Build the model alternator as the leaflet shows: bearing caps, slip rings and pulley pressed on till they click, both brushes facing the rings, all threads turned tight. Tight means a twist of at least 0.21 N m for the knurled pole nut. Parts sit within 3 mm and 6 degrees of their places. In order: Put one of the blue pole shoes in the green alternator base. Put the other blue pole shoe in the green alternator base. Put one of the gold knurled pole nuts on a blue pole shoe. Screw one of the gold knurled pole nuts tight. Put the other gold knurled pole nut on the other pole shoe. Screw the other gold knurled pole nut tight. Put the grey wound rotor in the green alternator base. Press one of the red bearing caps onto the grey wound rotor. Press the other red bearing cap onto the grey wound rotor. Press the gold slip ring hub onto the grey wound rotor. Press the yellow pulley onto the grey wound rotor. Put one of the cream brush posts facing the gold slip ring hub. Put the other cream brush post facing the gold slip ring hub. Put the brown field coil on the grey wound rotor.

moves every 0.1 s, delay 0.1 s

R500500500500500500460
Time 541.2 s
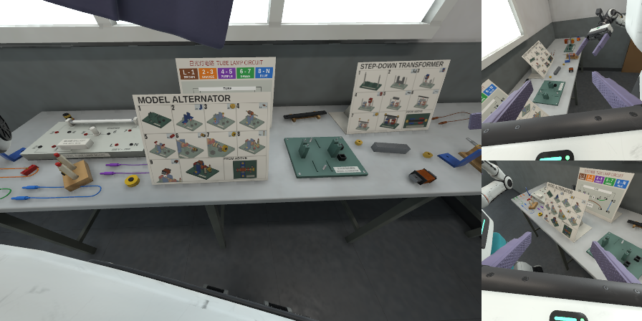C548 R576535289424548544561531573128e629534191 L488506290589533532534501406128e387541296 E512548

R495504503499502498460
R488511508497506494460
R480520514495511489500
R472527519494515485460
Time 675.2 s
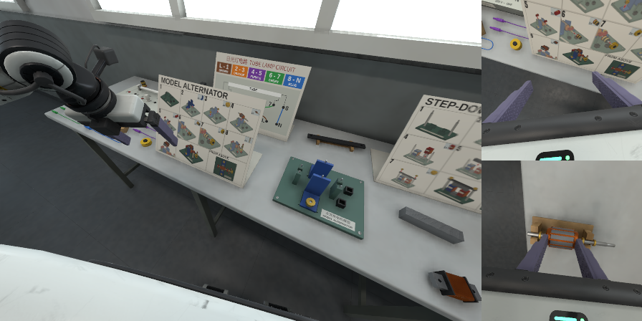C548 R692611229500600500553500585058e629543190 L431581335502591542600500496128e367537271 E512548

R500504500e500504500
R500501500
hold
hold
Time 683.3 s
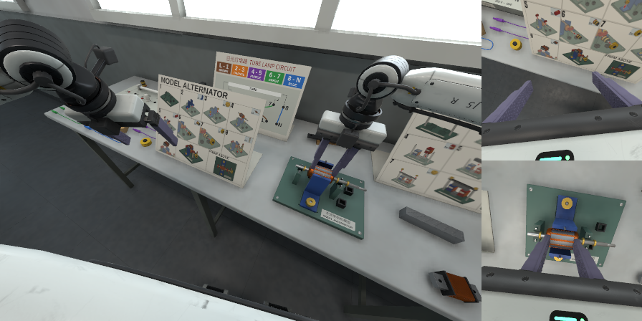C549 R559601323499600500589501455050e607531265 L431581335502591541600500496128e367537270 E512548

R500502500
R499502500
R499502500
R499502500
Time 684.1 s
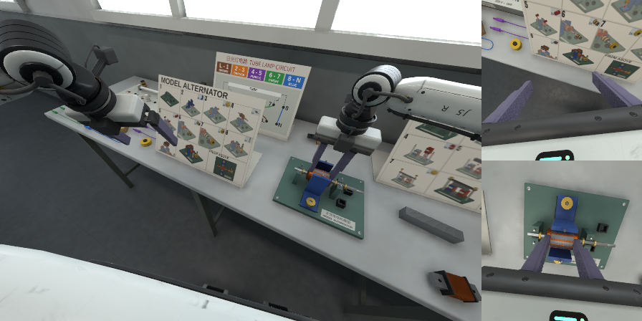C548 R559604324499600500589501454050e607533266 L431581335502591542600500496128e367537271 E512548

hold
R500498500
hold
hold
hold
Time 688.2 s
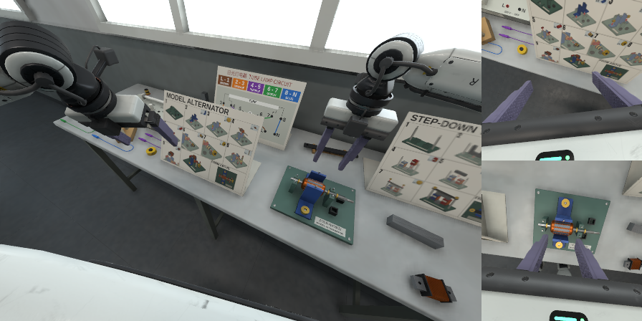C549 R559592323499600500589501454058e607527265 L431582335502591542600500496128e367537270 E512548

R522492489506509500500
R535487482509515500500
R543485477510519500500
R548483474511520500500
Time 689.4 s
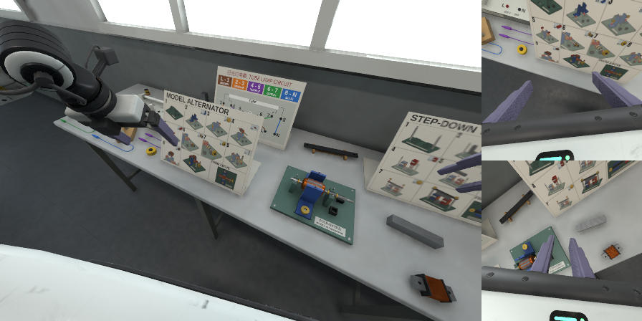C548 R609575297516592535543526413032e631534207 L431582335502591541600500496128e367537271 E512548

R553481471507517494500
R553482471507518493500
R553482470507518492500e492514473
R553481469507519492500e492514478
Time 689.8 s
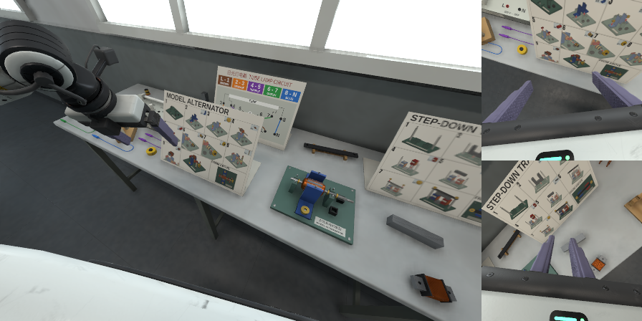C548 R635565282535585539519534408032e629539190 L431582335502591541600500496128e367537271 E512548

R553480469506519492500e494512483
R552481470506519491500
R549483470505519491500
R540485476505515492500
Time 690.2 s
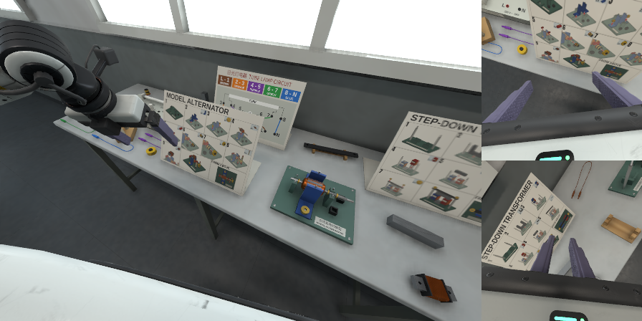C548 R658557269555576535498543410032e626544182 L431581335502591541600500496128e367537271 E512548

R529489483504511494500
R516494491
R504498498500502499500
R500500500
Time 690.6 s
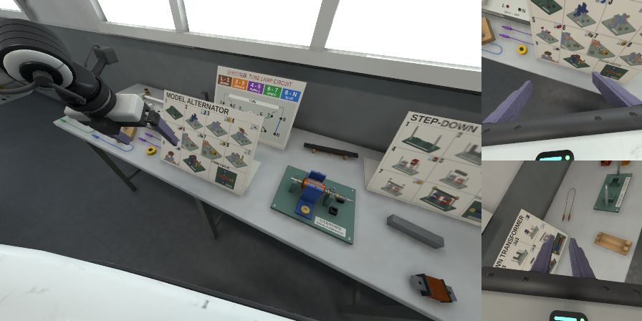C548 R671552261566569529487548413032e624545178 L431581335502591542600500496128e367537271 E512548

hold
hold
B499500505
B498500513
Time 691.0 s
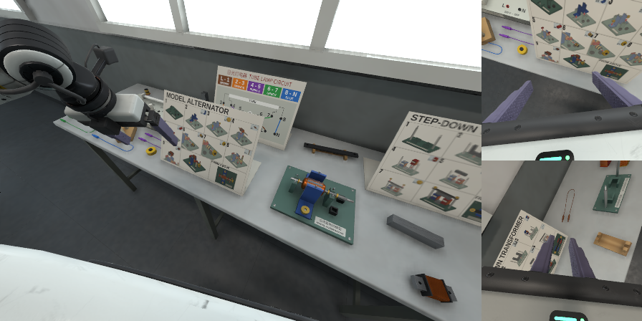C548 R671552261566569528486548413032e625545179 L431581335502591542600500496128e367537271 E512548

B496500523
R499499501 L499500500 B494500532
L499500499 B492500541
R499500501 L499500499 B491499549
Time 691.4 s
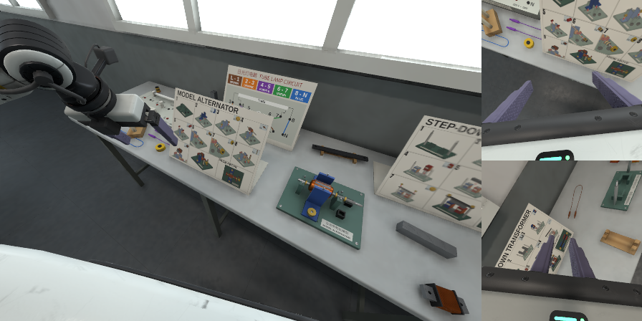C549 R671552261566569528487548413032e625545179 L431581335502591541600500496128e367537271 E512548

B489499556
B488499563
L499499499 B487500568
B487499573
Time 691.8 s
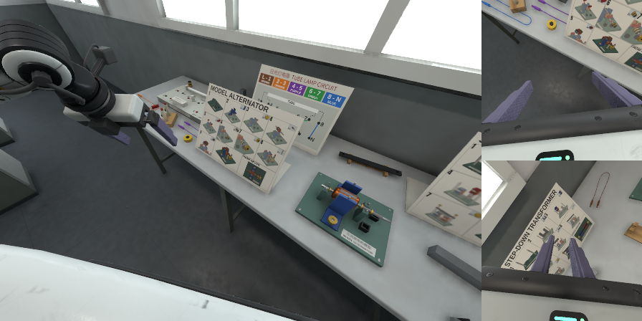C549 R671552261566569528486548413032e625545182 L431581335502591542600500496128e365537266 E512548

R500500501 L499500500 B486499577
R500500501 B486499579
B485499580
B485499581
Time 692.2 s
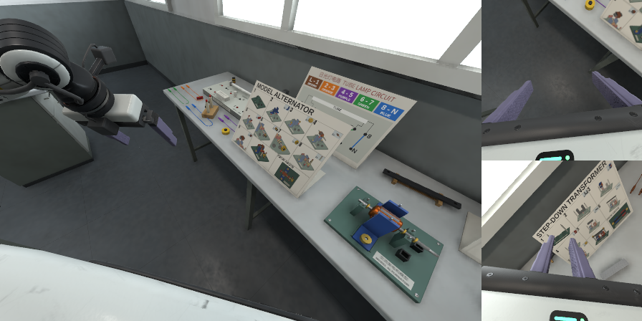C548 R671552262566569528486548413032e625545179 L431581334502591542600500496128e366537270 E512548

B485499581
B486499578
B486499575
B487499571
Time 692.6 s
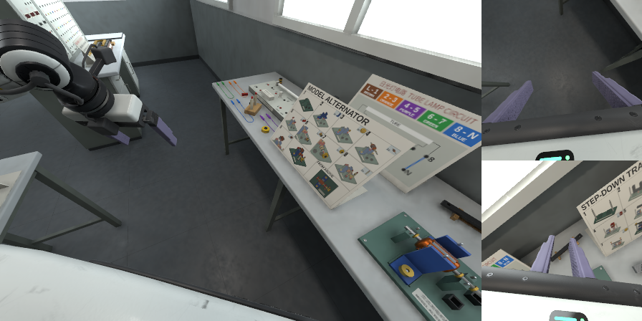C548 R671552262566569528486548413032e625545179 L431581334502591542600500496128e366537270 E512548

B488499565
L501500500 B489499559
R501500499 B490500552
B492500545
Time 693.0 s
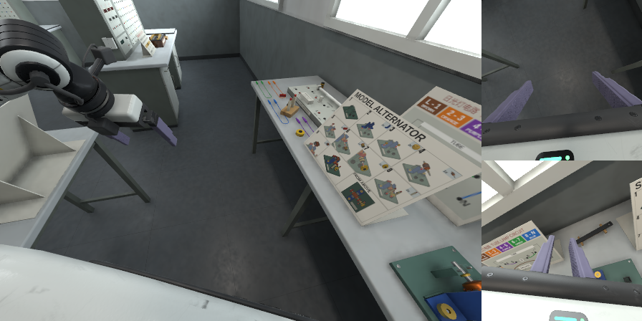C548 R671552262566569528486548413032e625545179 L431581334502591542600500496128e366537270 E512548

B494500537
L501500501 B495500528
B496500518
R500500498 L501500501 B498500508
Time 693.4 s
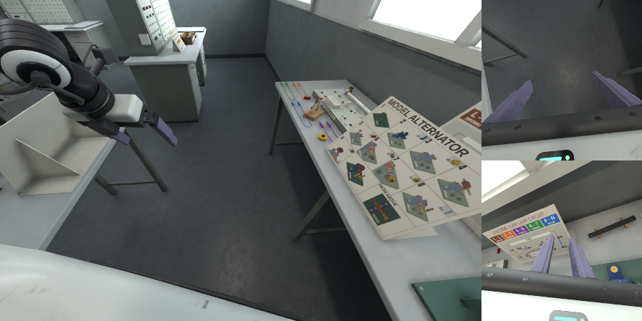C548 R671552261566569528486548413032e625545179 L431581335502591542600500496128e367537270 E512548

B502500502
B508500502
B516500504
B523500505
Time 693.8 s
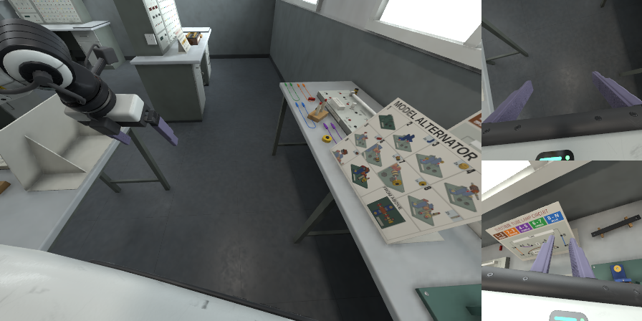C548 R671552261566569528486548413032e625545180 L431581335502591542600500496128e367537271 E512548

B530500507
B537500509
B543500510
B548500511
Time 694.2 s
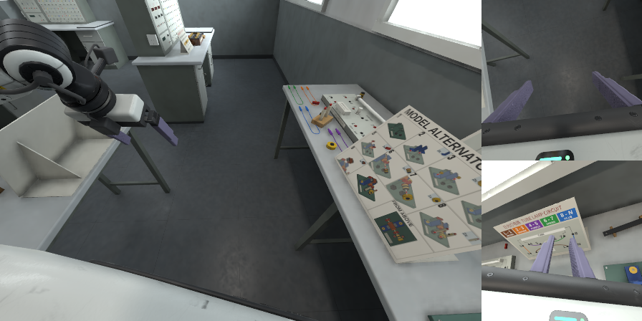C548 R671552261566569528487548413032e625545182 L431581335502591542600500496128e367537273 E512548

B553501513
L500500500 B558501514
B562501514
B566501515
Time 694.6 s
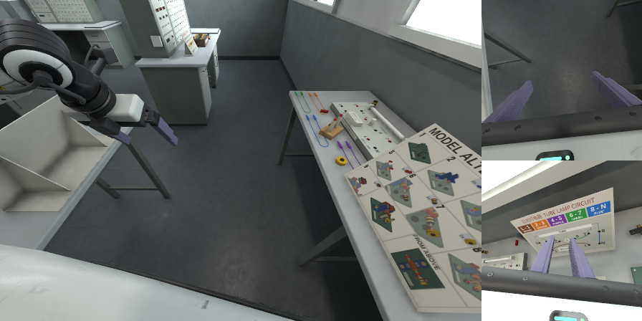C548 R671552261566569528487548413032e625545179 L431581335502591542600500496128e367537271 E512548

B568501516
B570501517
B571501517
B572501517
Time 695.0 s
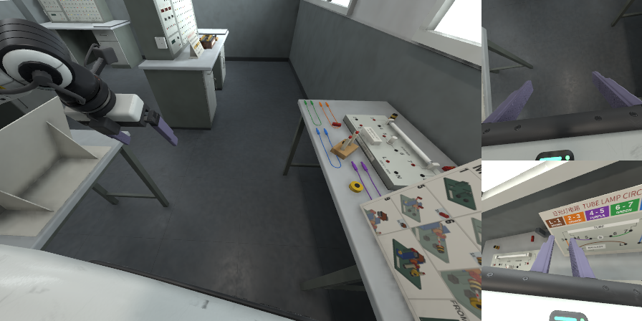C548 R671552261566569528487548413032e625545179 L431581335502591542600500496128e367537271 E512548

B571501517
B570501516
B568501516
B566501515
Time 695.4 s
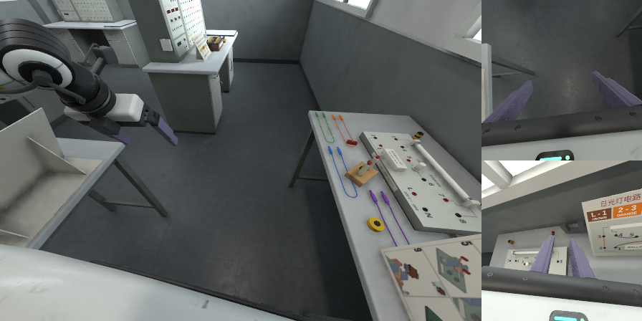C549 R671552261566569528486548413032e625545179 L431581335502591541600500496128e367537270 E512548

B563501515
B559501514
B554501513
B548500511
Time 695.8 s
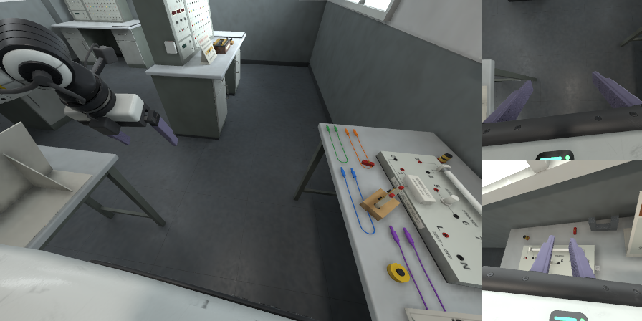C549 R671552261566569528486548413032e625545182 L431581335502591541600500496128e367537273 E512548

R500500499 B542500510
B537500509
B531500507
B523500505
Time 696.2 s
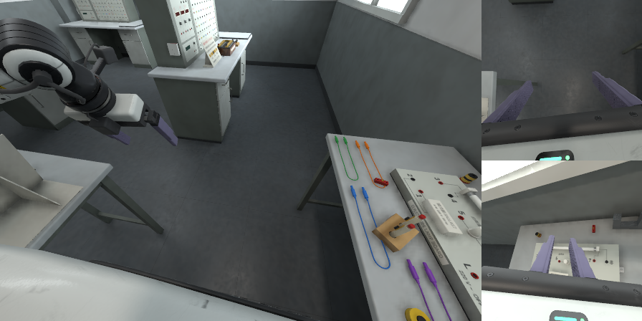C549 R671552261566569528486548413032e624545179 L431581335502591541600500496128e367537271 E512548

B516500504
B509500502
hold
hold
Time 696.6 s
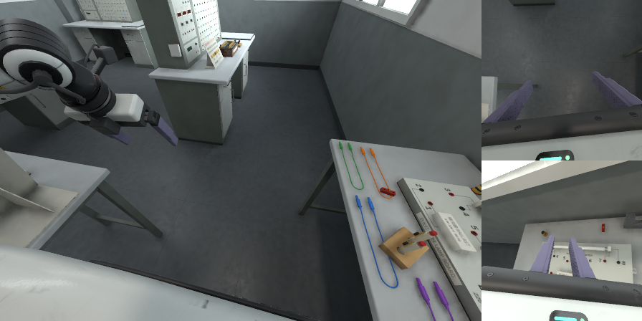C549 R671552261566569528486548413032e625545178 L431581335502591541600500496128e367537270 E512548

hold
hold
hold
R506512496498500501500
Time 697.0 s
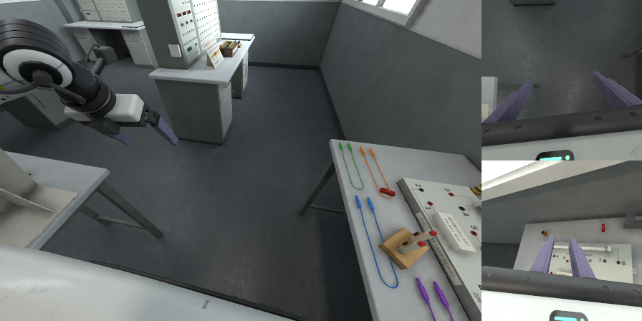C548 R671552261566569528486548413032e625545179 L431581335502591542600500496128e367537271 E512548

R513526491495500502500
R521540487492500504500
R525548485491499505500
R528553482490499505500e496502493
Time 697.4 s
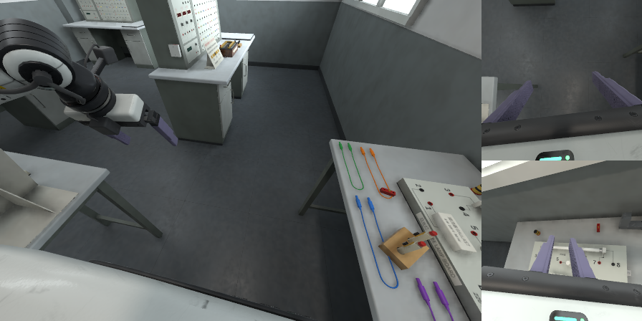C548 R676562258564573523485541410032e623545176 L431581335502591542600500496128e367537271 E512548

R530553480490500505500e498503497
R533552480490500505500
R536548478490499505500
R540540475488499505500
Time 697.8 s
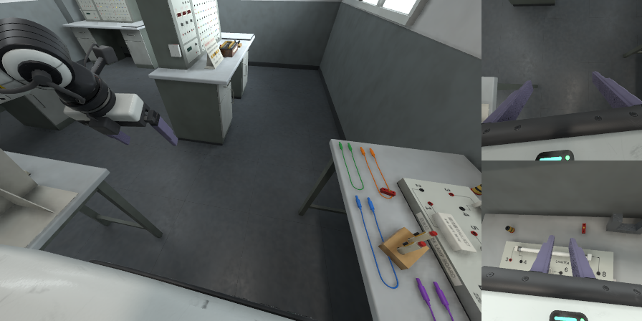C548 R688582250558580513483528405032e622545174 L431581335502591542600500496128e367537271 E512548

R543533473488499506500
R538539477489499505500
R528548483491500504500
R515555491494500502500
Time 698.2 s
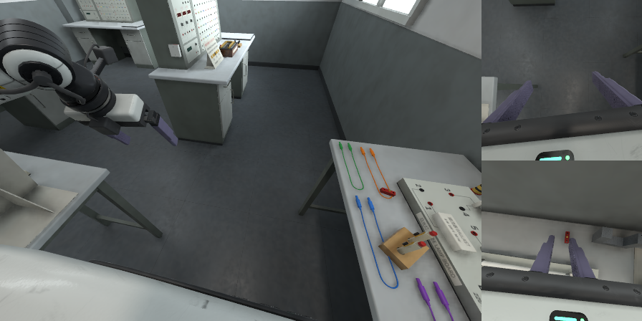C548 R707603238550586497483507402032e626542182 L431581335502591542600500496128e367537271 E512548

R506556497497500501500
R501548499
R500535500499499500500
R499519501
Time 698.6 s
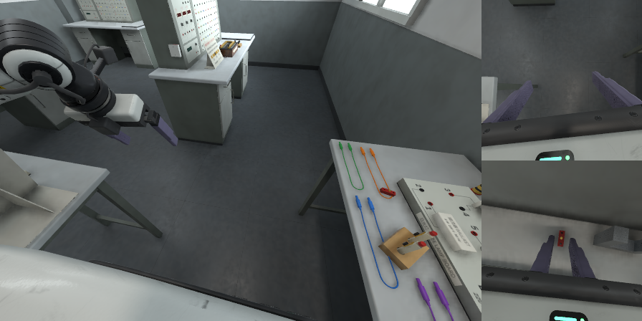C548 R711626235548587492482500402032e629541191 L431581335502591541600500496128e367537271 E512548

hold
hold
hold
R505510499
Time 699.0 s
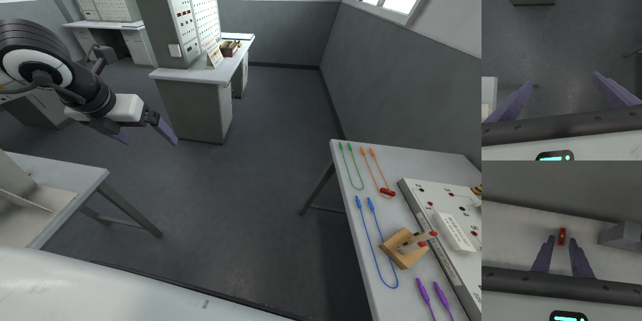C548 R711630235548587491483500401032e630541193 L431581335502591542600500496128e367537271 E512548

R510519498501501501500
R512520498
R509516499
R505509499
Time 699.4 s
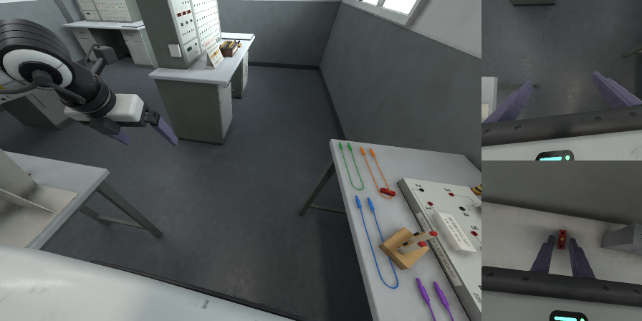C549 R714637235547588492482500402032e631542200 L431581335502591542600500496128e367537271 E512548

hold
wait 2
R500500500500500500468
hold
hold
